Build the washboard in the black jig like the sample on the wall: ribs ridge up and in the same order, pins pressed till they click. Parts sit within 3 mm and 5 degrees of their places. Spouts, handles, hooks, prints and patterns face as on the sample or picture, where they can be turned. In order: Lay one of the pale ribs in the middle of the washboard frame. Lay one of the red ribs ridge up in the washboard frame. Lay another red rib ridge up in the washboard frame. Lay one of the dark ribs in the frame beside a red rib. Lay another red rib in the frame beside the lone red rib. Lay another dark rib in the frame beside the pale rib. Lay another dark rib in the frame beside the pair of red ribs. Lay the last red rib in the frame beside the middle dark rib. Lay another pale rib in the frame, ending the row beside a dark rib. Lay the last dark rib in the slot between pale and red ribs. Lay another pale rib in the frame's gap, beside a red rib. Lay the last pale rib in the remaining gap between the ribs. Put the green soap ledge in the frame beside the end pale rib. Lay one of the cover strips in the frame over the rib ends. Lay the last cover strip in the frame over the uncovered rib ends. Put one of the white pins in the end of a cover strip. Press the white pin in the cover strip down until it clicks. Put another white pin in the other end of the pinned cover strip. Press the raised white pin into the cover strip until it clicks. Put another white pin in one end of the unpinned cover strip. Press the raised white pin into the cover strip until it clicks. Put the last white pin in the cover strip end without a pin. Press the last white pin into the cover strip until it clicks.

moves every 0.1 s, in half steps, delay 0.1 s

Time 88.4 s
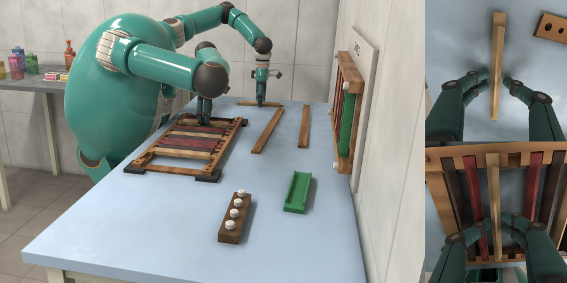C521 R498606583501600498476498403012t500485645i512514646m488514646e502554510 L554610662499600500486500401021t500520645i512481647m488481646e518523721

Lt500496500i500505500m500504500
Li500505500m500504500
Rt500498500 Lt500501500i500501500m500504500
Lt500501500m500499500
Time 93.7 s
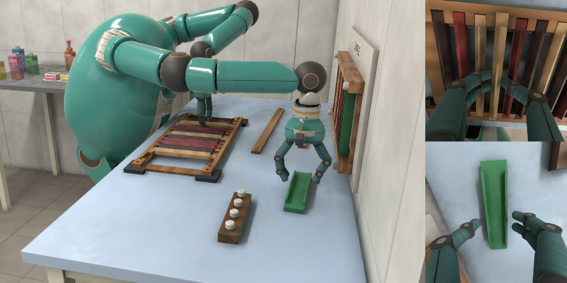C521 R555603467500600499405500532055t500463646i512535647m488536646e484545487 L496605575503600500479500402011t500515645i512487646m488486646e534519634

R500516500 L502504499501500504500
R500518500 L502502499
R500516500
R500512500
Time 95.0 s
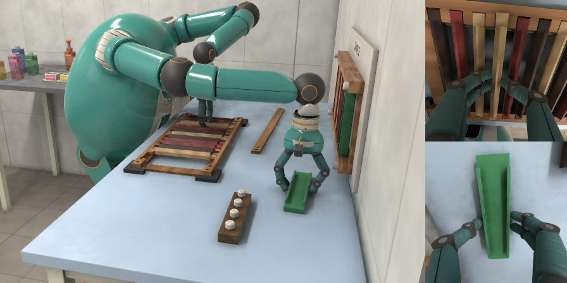C521 R555608467500600499405500532048t500467646i512532647m488532646e484548488 L497606575500600500479500402012t500515645i512486647m488486646e534521634

Rt500505500i500495500m500495500
Rt500505500i500495500m500495500
Rt500501500i500499500m500499500 Lt500501500
Rt500506498i500496499m500496499 Li500498500m500498500
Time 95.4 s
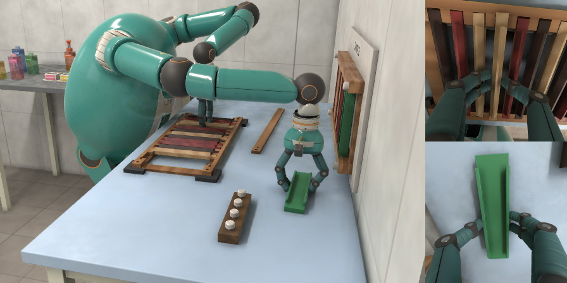C521 R555608467500600499405500532041t500470646i512528647m488529647e484548488 L497606575500600500479500402014t500516645i512485646m488485646e534520634

Rt500511497i500492498m500493498
Rt500514496i500490497m500490498 Lt500502500
R500496500i500490497 L500498500
R500490500t500514496i500489497m500490497 L500492500t500502501
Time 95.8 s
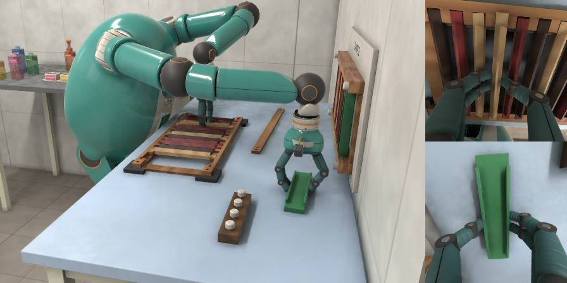C521 R555608467500600499405500532039t500472645i512528647m488528646e484548488 L497606575500600500479500402014t500516645i512485646m488484646e534520634

R500476500 L501480502i500498501
R498464501m500490498 L502466503m500501500
R489454505500494500500 L516462513500492500500m500500501
R476450512500486500500 L544470531500480500500
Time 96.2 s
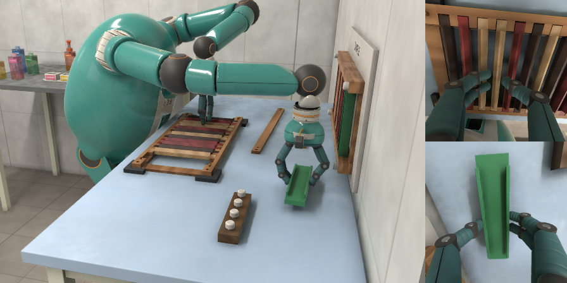C521 R555603467500600499405500531039t500472645i512528646m488528646e483546487 L497600576500600500480500402018t500518646i512483647m488483646e534518636

R462458519500476500500 L563480544500474500500
R450474526500468500500 L571490553500470500500e515488577
R442490529500466500500 L574498553500468500500e511492575
R442496529500464500500 L576500552500466500500
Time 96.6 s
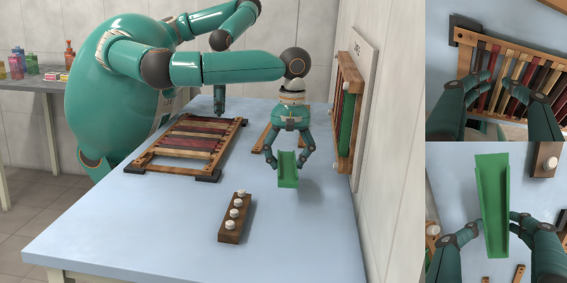C521 R546595472500600499401501512039t500472645i512528646m488528647e473541481 L511597586500600500501500400018t500518646i512483647m488483647e537515650

R443500530500464500500 L576500552500466500500
R443500530500464500500 L575500555502468499500
R441500531501462502500 L575500555502468499500
R440500530501462502500 L576500552500468500500
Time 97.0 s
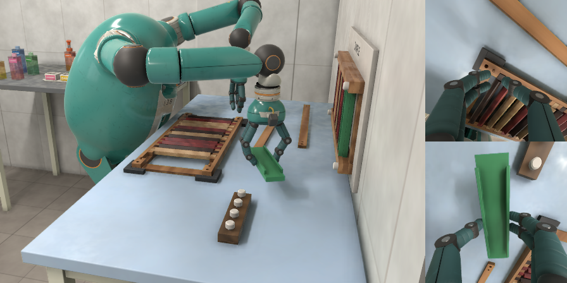C521 R533595479501600498401501484039t500472645i512528646m488528647e460539474 L528597597500600500526500403018t500518646i512483647m488483647e539515666

R442500529500464500500 L576500552500468500500
R443498530500464500500 L577498554500468500500
R443500530500464500500 L574498553500468500500e491498546
R442500529500464500500 L574500553500468497500
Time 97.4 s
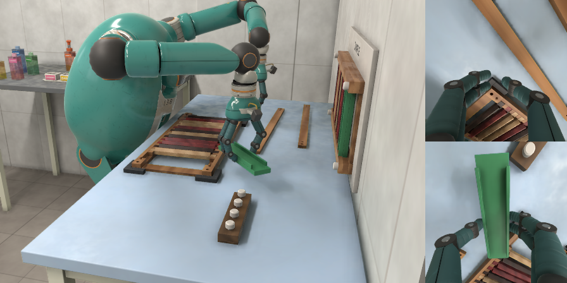C521 R520595486501600498410500457039t500472645i512528646m488528647e448534472 L545597609499600500549500413018t500518646i512483647m488483647e538517679

R442500529500464500500 L576500552500468497500
R442500529500464500500 L576500552500468500500
R443500530500464500500 L576500552500466500500
R443500530501464502500 L574500553500466500500
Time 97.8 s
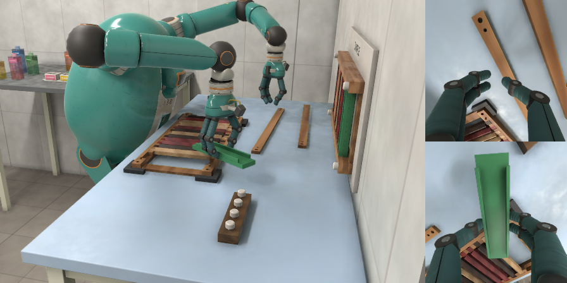C521 R507595492502600498425500434039t500472645i512528646m488528647e437528471 L562597621500600500569500428018t500518646i512483647m488483647e536517687

R442500529501464502500 L574498553500468500500
R442500529500464500500 L576498552500468500500
R442500529500464500500 L576500552502468499500
R443500530500464500500 L574502553502468499500
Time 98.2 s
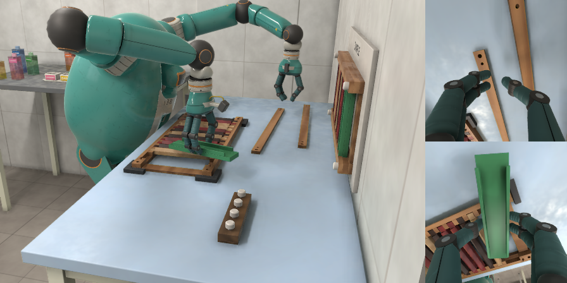C521 R495595499502600499447500415039t500472645i512528646m488528647e427520473 L579596632499600500585500447018t500518646i512483647m488483647e536520691

R446502528500466500500 L573504551499468498500
R451506525500470500500e464474515 L569504546499470498500
R459512519500476500500 L558510540502476499500
R470516514500482500500 L542518529502482499500
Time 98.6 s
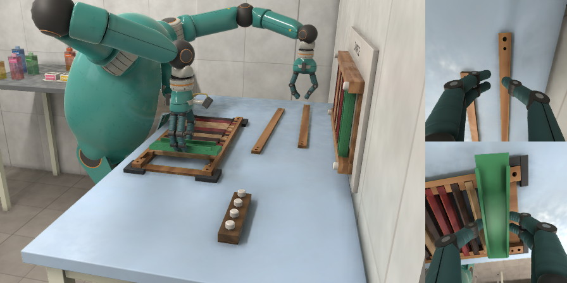C521 R483596505503600499469500405039t500472645i512528646m488528647e418512477 L594597643500600500595500469018t500518646i512483647m488483647e537524690

R481520508501488502500 L527520518500488500500
R493518505 L514518510
R498514501 L506512501
R500508500 L502508499
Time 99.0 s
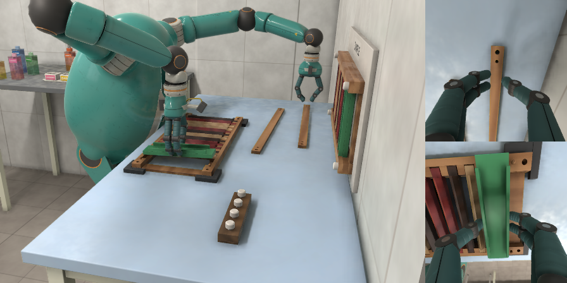C521 R480600507503600500476500403039t500472645i512528646m488528647e416511478 L600601647499600500597501475018t500518646i512483647m488483647e539527687

L500504500
hold
R500500500
R500500500499500498500
hold
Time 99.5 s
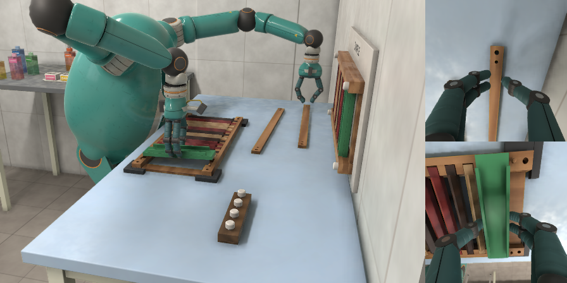C521 R480601507503600500476500403039t500472645i512528646m488528647e417511478 L600602647500600500597500475018t500518646i512483647m488483647e539528687

hold
R500504497498500501500
R502508496498500504500
R500508497
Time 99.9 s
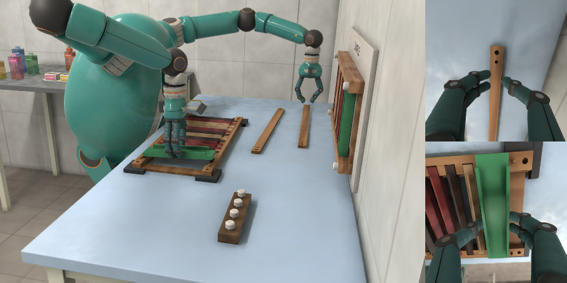C521 R480601507503600499476499403039t500472645i512528646m488528647e417511478 L600602647500600500597500475018t500518646i512483647m488483647e539528687

R497506500
R496504501
R496502501
R498504501501500502500
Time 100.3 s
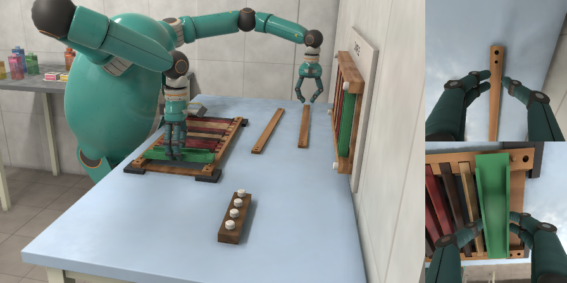C521 R480603506502600498476499403039t500472645i512528646m488528647e418513477 L600602647500600500597500475018t500518646i512483647m488483647e539528687

R500508500501500504500
R502510499501500504500
R503510500
R501506502501500502500
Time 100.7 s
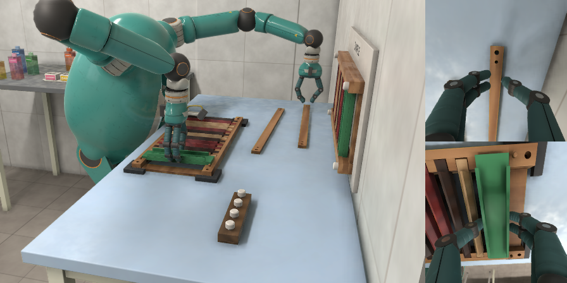C521 R479604506499600499476499403039t500472645i512528646m488528647e420514476 L600602647500600500597500475018t500518646i512483647m488483647e539528687

hold
hold
Rt500507499i500495499m500495499 Lt500508500i500492500m500492500
Rt500499500i500499500m500499500 Lt500509500i500491500m500491500
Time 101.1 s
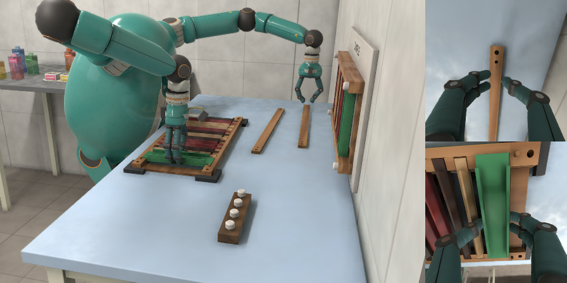C521 R480605507498600499476499403039t500472645i512528646m488528647e420515476 L600602647500600500597500475018t500518646i512483647m488483647e539528687

Rt500498500i500501500m500502500
Rt500497500i500503500m500503500
R500500500
hold
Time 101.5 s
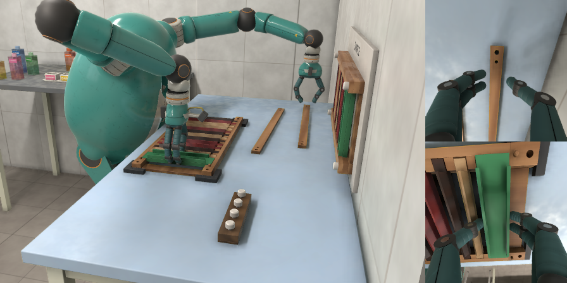C521 R480605506499600499476499403043t500470645i512530647m488531647e420515476 L600602646500600500597500475035t500527646i512474647m488475647e539528687

Rt500497500
hold
R500496500t500497500
R500490500t500497500 L498498501502498499500
R501478502t500497500 L498500501
R502466503t500499500 L500504503
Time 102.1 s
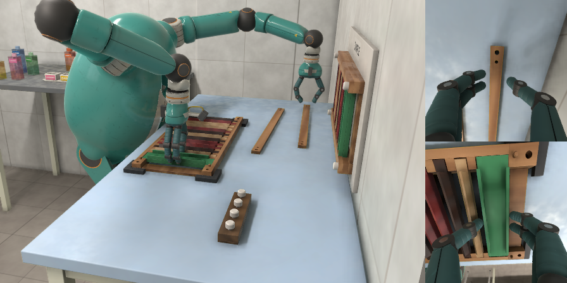C521 R480604506499600499476499403046t500468645i512531647m488531647e420514476 L600602647500600501597500476036t500527646i512474647m488474647e539528687

R516462508500508500500 L500508500
R539466524500518500500t500501500 L500506500
R560476536500526500500
R570488541500532500500 L502502499
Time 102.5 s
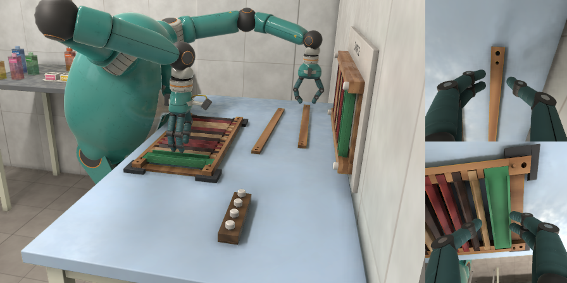C521 R484596509499600499470499405047t500467645i512531647m488531647e422515475 L599603647500600501597500476036t500527646i512474647m488474647e539528687

R573496544500534500500
R574500546500534500500 L500500500
R575500547500534500500
R577500546500534500500e599544516
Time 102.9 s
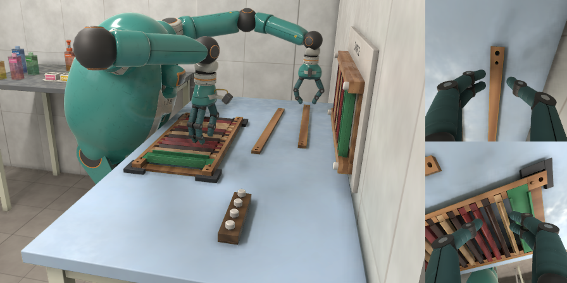C521 R500595518499600500447499415047t500467645i512531647m488531647e443531471 L600603647500600501597500476036t500527646i512474647m488474647e539528687

R576500545500534500500 Le500494497
R574500546499534498500
R572500547499534498500
R574500546499536498500
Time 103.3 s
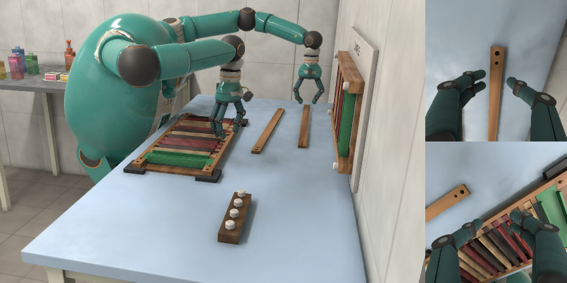C521 R517595528499600500427499432047t500467645i512531647m488531647e464540476 L600603647500600501597500476036t500527646i512474647m488474647e539527687

R576500545502536499500
R576500545500534497500
R574500546499534498500
R574500546499534498500
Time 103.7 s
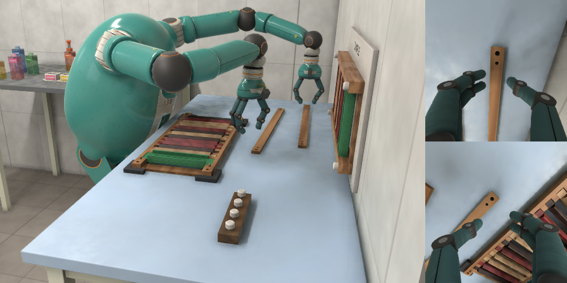C521 R533595538499600500411499454047t500467645i512531647m488531647e481544486 L600603647500600501597500476036t500527646i512474647m488474647e539527687

R574500546500534500500
R574500546499534498500
R574500546499534498500
R574500546500534497500
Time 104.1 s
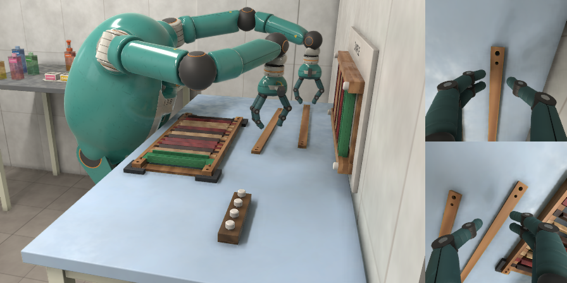C521 R550595548499600500402499479047t500467645i512531647m488531647e496546499 L600603647500600501597500476036t500527646i512474647m488474647e539527687

R574500546500534497500
R576500545499534498500
R572506543499532498500
R565512540499530498500
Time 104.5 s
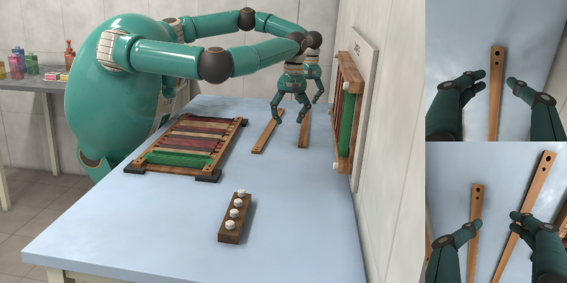C521 R567595558499600500400499505047t500467645i512531647m488531647e506545516 L599603647500600501597500476036t500527646i512474647m488474647e539527687

R552520532499524498500
R537526521500516497500
R522528511500510497500
R511522505
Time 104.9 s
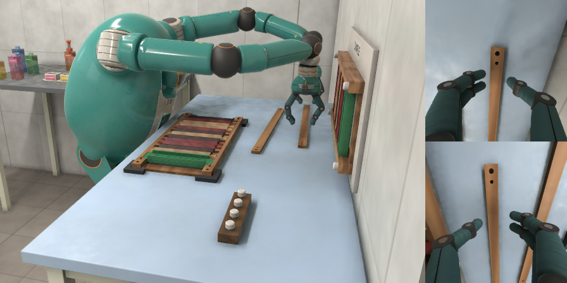C521 R578599565500600499403500523047t500467645i512531647m488531647e512545532 L600603647500600501597500476036t500527646i512474647m488474647e539527687

R503514500
R500508500
R500504500
hold
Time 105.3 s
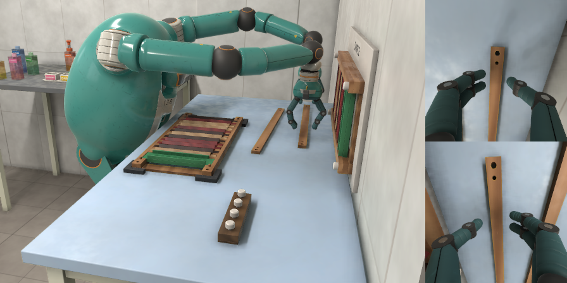C521 R580602566500600499403501525047t500467645i512531647m488531647e512546533 L599603647500600501597500476036t500527646i512474647m488474647e539527687

hold
R499516498501500502500t500504500i500496500m500496500 L500516500498500501500
R499532498i500495500m500495500 L500530503498502501500
R499534498t500504500 L500534503
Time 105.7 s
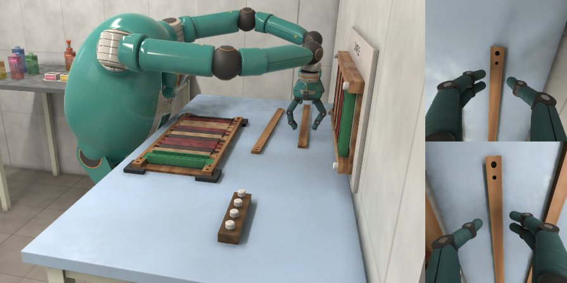C521 R579604566500600499403500525046t500468645i512531647m488531647e512547534 L599604647500600500597500476036t500527646i512474647m488474647e539528687

R500526500 L502526499
R500518500t500507499i500495499m500495499 L500518500
R500512500t500502500i500498500m500498500 L500512500
Rt500506499i500495499m500494499
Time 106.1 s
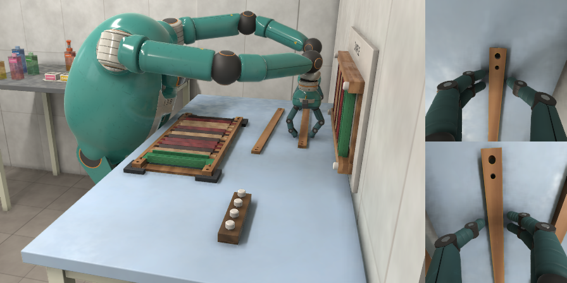C521 R579610566500600500403500525036t500473645i512526646m488526646e512550534 L599610647500600500597500475036t500527646i512474647m488474647e539531687

R502508499t500498501i500502501m500501501
Rt500497501
Rm500503501
Rt500502501i500498501m500497501 Lt500496500i500504500m500504500
Rt500504500i500496500m500496500 Lt500495500i500505500m500505500
Rm500495500 L502506499t500495500
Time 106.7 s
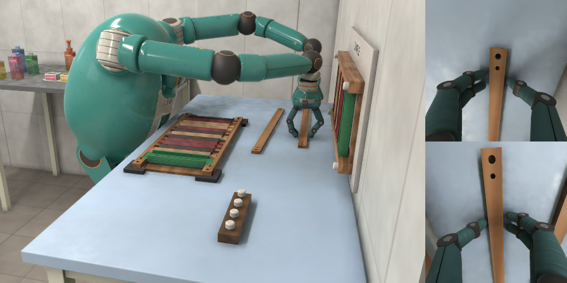C521 R579610566500600500403500525032t500475645i512524646m488524646e512550534 L599610647500600500597500475035t500527646i512474647m488475647e540531686

Rt500505500i500495500m500495500 Lt500495500i500505500m500505500
Ri500495500m500495500 Lt500495500i500505500m500505500
Rt500504500m500495500 Lt500495500i500505500m500505500
Rt500499500i500499500m500499500 Lt500499500i500505500m500501500
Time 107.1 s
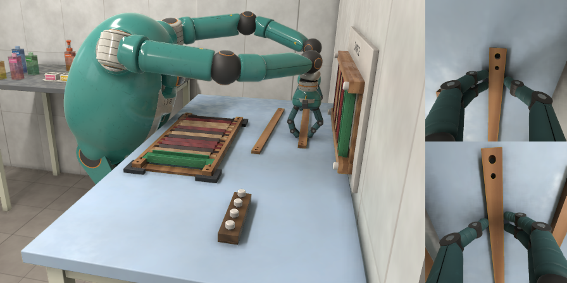C521 R579610566500600500403500525024t500478646i512520647m488520647e512550534 L599610647500600500597500475024t500522646i512480647m488480647e540531687

Rt500506498i500497499m500497499 Lt500494498i500503499m500503499
Rt500511496i500493497m500493497 Lt500489496i500506498m500507498
Rt500515495i500490497m500490497 Lt500484494i500510496m500511496
R499506498m500490497 L500504500
R499500498 L500498500i500511497
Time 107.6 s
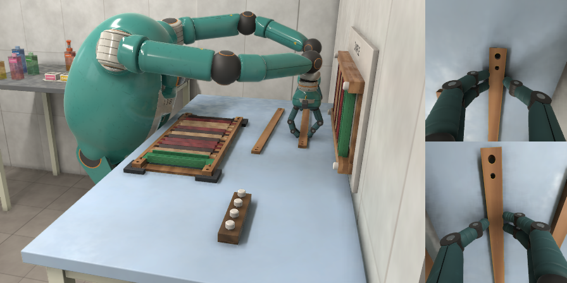C521 R579610566500600500403500525022t500480645i512518646m488518646e512550534 L599611647500600500597500475021t500520645i512481646m488481646e539531687

R499492498 L500490500
R499474498 L500472500
R495456496 L495456496
R476450483 L475450486
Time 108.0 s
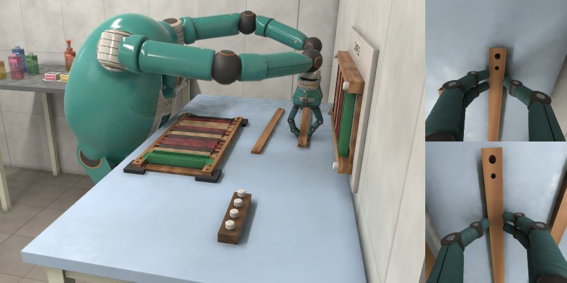C521 R579608566500600500403500525021t500481645i512519646m488519646e512549533 L599608647500600500597500475021t500520645i512482647m488482646e539530687

R458450468 L456450469
R441464454 L440464457
R429482447 L428482450
R425496445 L423494446e492472503
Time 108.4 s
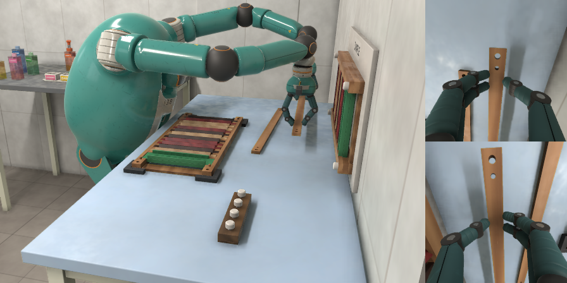C521 R571597560501600500403501525021t500481645i512519646m488519646e508545520 L591598641500600500597500475021t500520645i512482647m488482646e537523690

R425498445 L423498446e495476496
R424500444 L423502446
R424500444 L425502445
R424504444 L424504444
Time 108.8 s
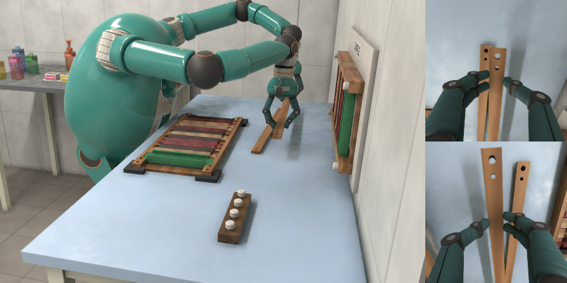C521 R554596548501600500403501525021t500481645i512519646m488519646e497546501 L574597629500600500597500475021t500520645i512482647m488482646e535518690

R424502444 L425500445
R425500445 L425500445501498502500
R425502445 L423502446
R426502444501498502500 L424502444e506486459
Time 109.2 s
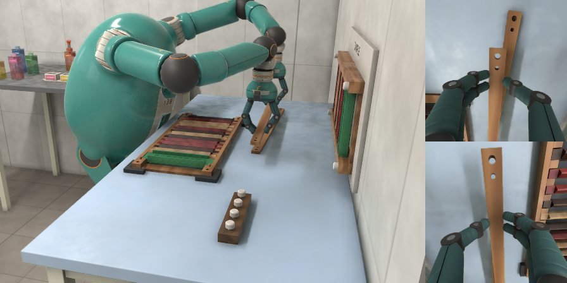C521 R537596536500600500403501525021t500481645i512519646m488519646e482545486 L557597617500600500597500476021t500520645i512482647m488482646e536515685

R424502444 L424500444498500501500e504482453
R424500444 L424500444e505490452
R425500445 L423502446e504492443
R430502449 L427504449
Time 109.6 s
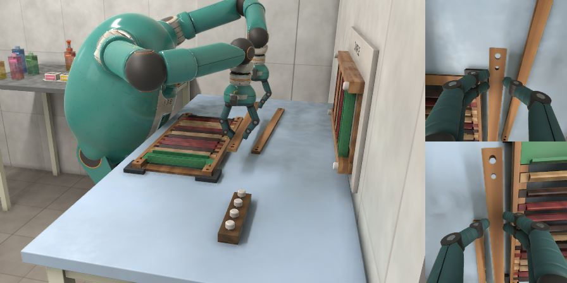C521 R520597524500600500403500524021t500481645i512519646m488519646e463541476 L540597605500600500597500476021t500520645i512482647m488482646e537512675

R435504453 L434504451
R448510461 L448510461
R463512472 L462510470
R480514485 L478514483
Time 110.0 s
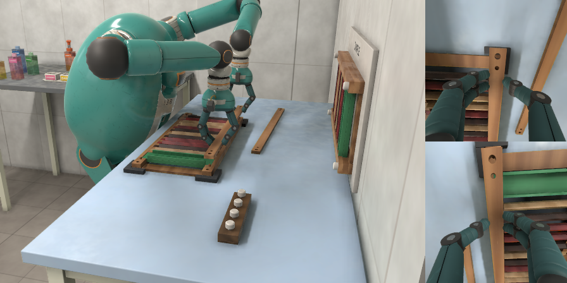C521 R506598514500600500403500524021t500481645i512519646m488519646e445533471 L526598594500600500597500476021t500520645i512482647m488482646e538511663

R491514494 L491514494
R497510500 L497512500
R500506500 L500506500
hold
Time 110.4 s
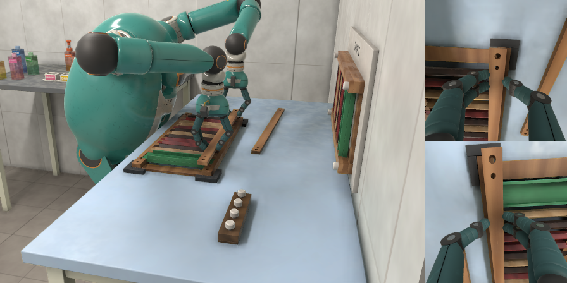C521 R503600512500600500403500524021t500481645i512519646m488519646e441532471 L522601592499600500597501476021t500520645i512482647m488482646e538513660

hold
hold
R512502499 L512502499500498500500
R522502497499500498500 L521504495
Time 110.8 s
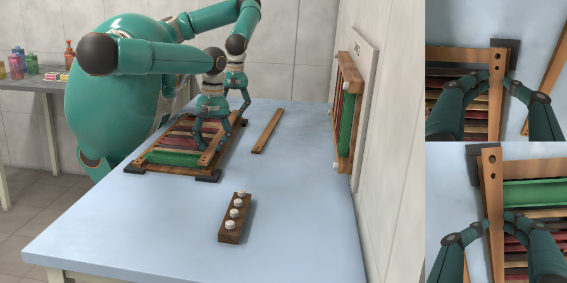C521 R503601512500600500403500524021t500481645i512519646m488519646e441532471 L523601592499600500597501476021t500520645i512482647m488482646e538513660

R517504496 L517506496
R504506499 L506506498
R498508501 L500508500
R498508501 L498508501
